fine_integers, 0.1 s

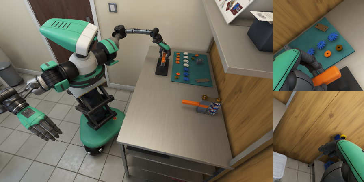R 416 -366 252, 30 9 -95, 92 25 31, 96, tips 15 -12 123, 21 106 124, 4 106 125, -13 107 122, -28 104 102. L 328 585 150, 3 -6 -100, -85 -52 1, 19, tips 15 -29 124, 23 -63 126, 6 -63 125, -10 -43 56, -22 -42 50. Base. Camera 909 -321 815, -50 49 -71, 71 71 -1
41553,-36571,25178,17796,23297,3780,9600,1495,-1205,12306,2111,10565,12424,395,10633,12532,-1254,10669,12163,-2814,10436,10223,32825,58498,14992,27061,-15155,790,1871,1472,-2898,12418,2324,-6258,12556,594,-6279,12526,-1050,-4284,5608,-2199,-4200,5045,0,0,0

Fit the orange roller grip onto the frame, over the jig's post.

41550,-36581,25174,17798,23297,3780,9600,1492,-1200,12307,2112,10562,12425,393,10631,12533,-1256,10666,12164,-2815,10434,10224,32808,58539,12560,27058,-15156,767,416,1600,-4805,11819,2181,-5190,12229,557,-5308,12123,-1071,-4311,5602,-2162,-4202,5039,-1,3,0
